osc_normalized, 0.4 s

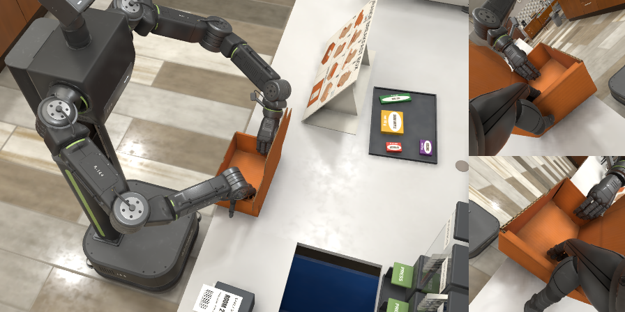R 519 -119 919, -2 -30 -95, 11 95 -30, 81, tips 13 -10 103, 18 88 105, 4 87 106, -10 90 102, -24 88 86. L 537 110 928, 1 -1 -100, 3 100 -1, 10, tips 13 -36 102, 18 -58 104, 4 -59 104, -10 -59 101, -23 -60 92. Base. Camera 789 -849 2323, -20 53 -83, 95 30 -3

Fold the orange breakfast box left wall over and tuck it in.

[0.002, 0.005, -0.001, 0.000, 0.000, 0.000, -1.00, 0.000, 0.000, 0.000, 0.000, 0.000, 0.000, -0.006, 0.018, -0.011, 0.000, 0.000, 0.000, 0.000, 0.000, 0.000, 0.001, 0.003, 0.017, 0.000, 0.000, 0.000, 1.00, 0.000, -0.016, -0.005, 0.001, 0.013, -0.005, 0.000, 0.013, -0.001, -0.001, 0.023, 0.001, 0.000, 0.035, 0.000, 0.000, 0.000, 0.000]
